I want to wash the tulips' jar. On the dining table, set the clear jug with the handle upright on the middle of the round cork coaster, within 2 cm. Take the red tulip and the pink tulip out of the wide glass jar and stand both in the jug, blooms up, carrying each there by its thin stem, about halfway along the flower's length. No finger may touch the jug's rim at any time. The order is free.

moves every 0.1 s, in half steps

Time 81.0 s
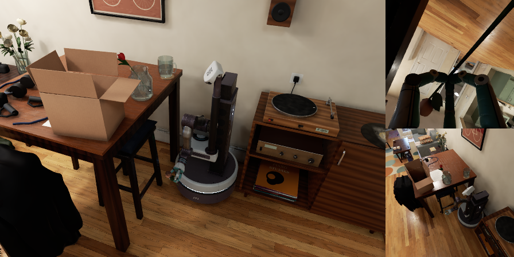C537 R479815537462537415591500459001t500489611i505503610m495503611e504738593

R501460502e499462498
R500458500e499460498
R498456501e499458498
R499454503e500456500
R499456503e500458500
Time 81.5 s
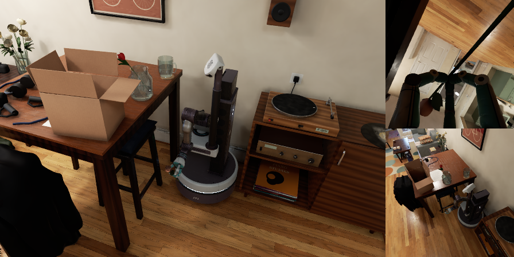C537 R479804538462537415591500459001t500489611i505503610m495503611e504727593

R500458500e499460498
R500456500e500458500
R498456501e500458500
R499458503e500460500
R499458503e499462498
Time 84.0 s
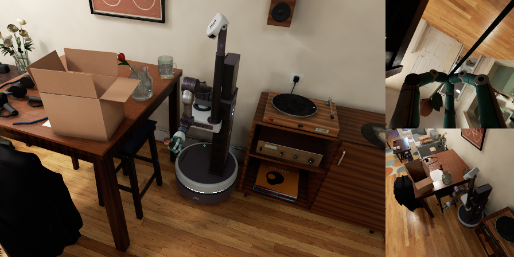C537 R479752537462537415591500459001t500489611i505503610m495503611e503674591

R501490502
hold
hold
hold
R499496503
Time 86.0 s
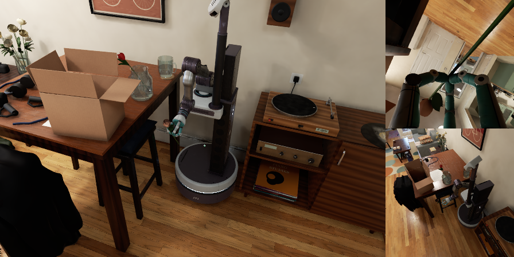C537 R479722537462537415591500459001t500489611i505503610m495503611e504645593

R498456501e500458500
R499458503e500460500
R499460503e499462498
R501460502e499462498
R499460503e499462498
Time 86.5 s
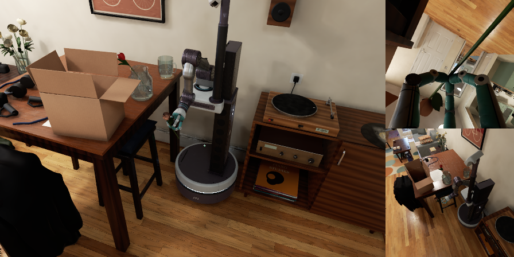C537 R479711537462537415591500459001t500489611i505503610m495503611e504634593

R499456503e500458500
R499454503e500458500
R499456503e499460498
R499456503e500458500
R499460503e499462498
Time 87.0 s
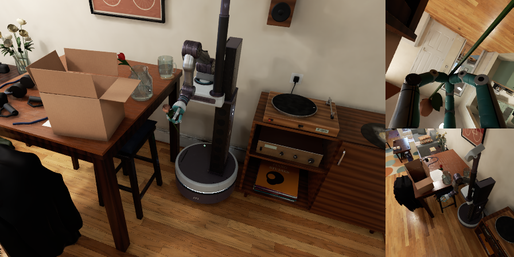C537 R479700537462537415591500459001t500489611i505503610m495503611e504623593

R499458503e500460500
R499460503e499462498
R499456503e500460500
R499458503e500460500
R499458503e500462500
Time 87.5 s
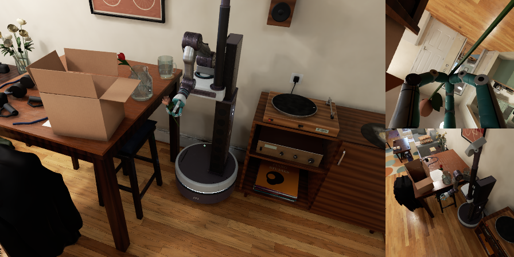C537 R479689537462537415591500459001t500489611i505503610m495503611e504612593

R499460503e499462498
R499460503e498462497
R499458503e498460497
R499454503e500456500
R499456503e500460500
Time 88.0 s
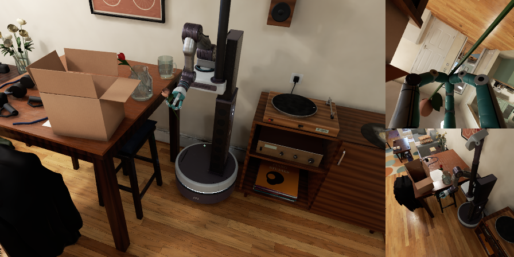C537 R479678537462537415591500459001t500489611i505503610m495503611e504601593

R499458503e499462498
R499456503e499460498
R499454503e500458500
R499456503e500458500
R499458503e499460498
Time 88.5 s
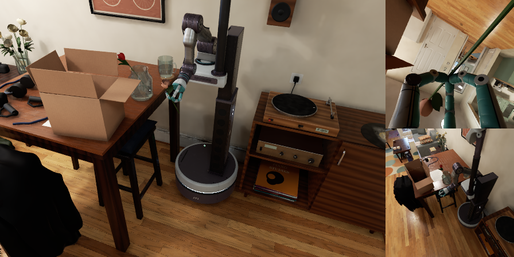C537 R479666537462537415591500459001t500489611i505503610m495503611e504589593

R499456503e499458498
R497456504e499458498
R497456504e499458498
R499460503e498462497
R499464503e499466494
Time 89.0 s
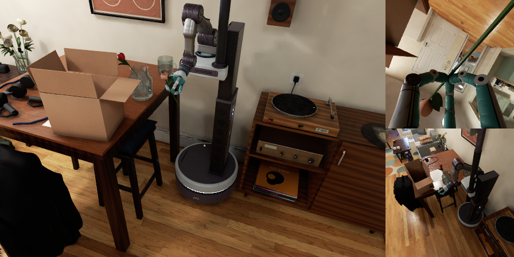C537 R479655537462537415591500459001t500489611i505503610m495503611e504578592

R499472503e496474493
R499478503e498480497
R499484503e500488500
hold
hold
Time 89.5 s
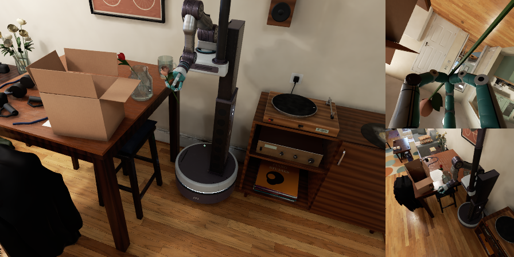C537 R479651537462537415591500459001t500489611i505503610m495503611e504573592

hold
hold
R499494503e499496498
R499484503e499486498
R499472503e499474498
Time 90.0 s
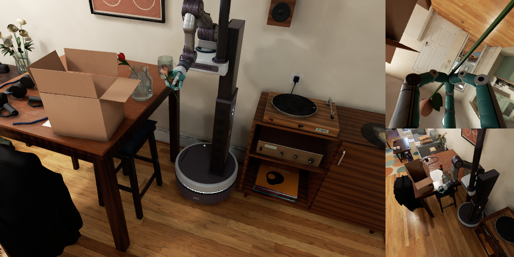C537 R479649537462537415591500459001t500489611i505503610m495503611e504572592

R497460504e500464500
R497450504e502454503
R499444503e504448507
R500450504e502454503
R500456504e500460500
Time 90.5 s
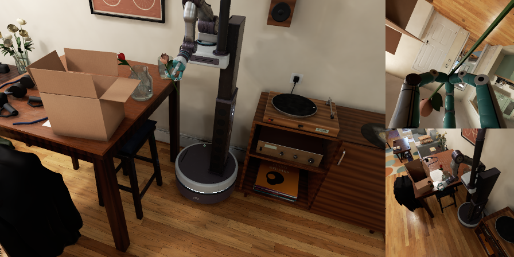C537 R479636537462537415591500459001t500489611i505503610m495503611e504559593

R499458503e499460498
R498458501e499460498
R499460503e498462497
R497456504e499458498
R497456504e499458498
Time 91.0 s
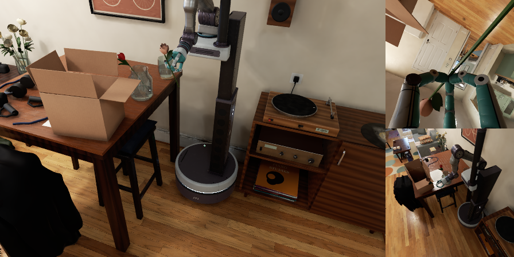C537 R479625537462537415591500459001t500489611i505503610m495503611e504548593

R499454503e500458500
R500456504e500458500
R500458504e499460498
R497458504e499460498
R497458504e499462498
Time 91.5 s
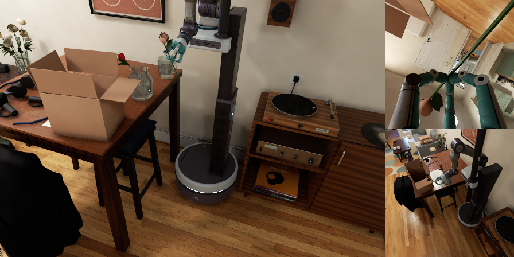C537 R479614537462537415591500459001t500489611i505503610m495503611e504537593

R499466503e497468495
R499478503e497480490
hold
hold
hold
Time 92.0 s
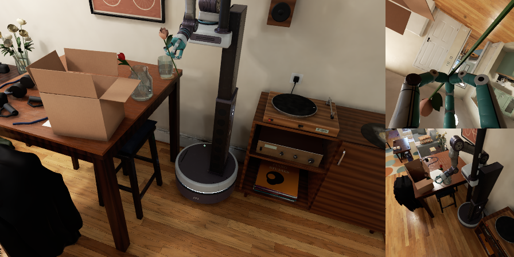C537 R479610537462537415591500459001t500489611i505503610m495503611e503532591

hold
R498498505
R490496510500502500500
R478496517500506500500
R461496529500510500500
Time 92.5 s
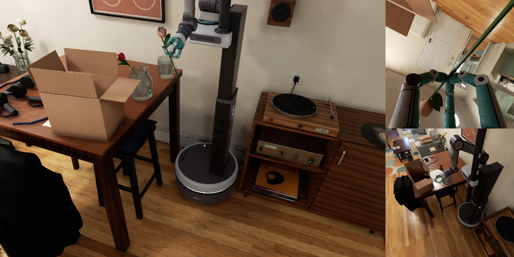C537 R476610539460537416590500457001t500489611i505503610m495503611e503532592

R448494538500514500500
R434492546500518500500
R425492551500522500500
R423492555500522500500
R422492557498522501500
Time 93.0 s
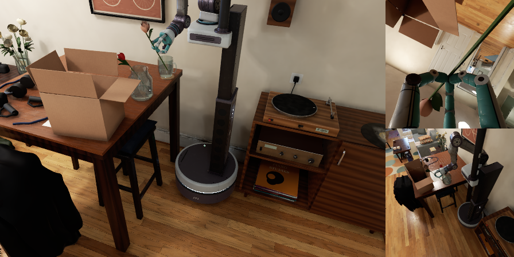C537 R459608551446538425581500442001t500489611i505503610m495503611e494530598

R424492561498524501500
R426494564500524500500
R426494569500524500500
R428496572501524502500
R433496577501524502500
